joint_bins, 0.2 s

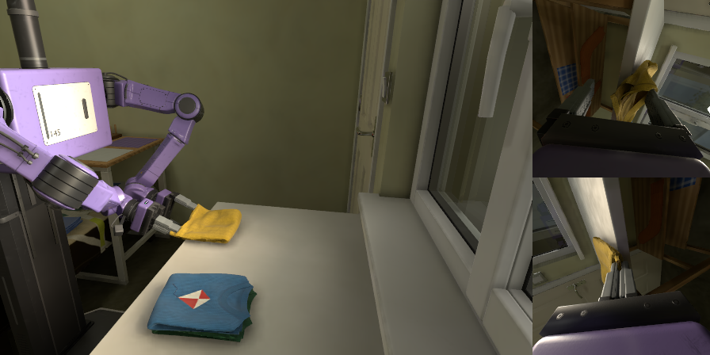R joints 67 8 53 109 -145 -121 77, 398 25 777, 90 9 -42, -42 0 -91, 5. L joints 84 12 23 122 -146 -124 106, 393 135 762, 92 -8 -38, 38 0 93, 90. Torso joints 746. Base. Camera 839 -786 1258, -18 93 -33, 98 20 1

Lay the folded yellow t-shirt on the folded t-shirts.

128 128 128 128 128 128 128 8 125 130 129 131 129 121 129 244 128 128 128 128
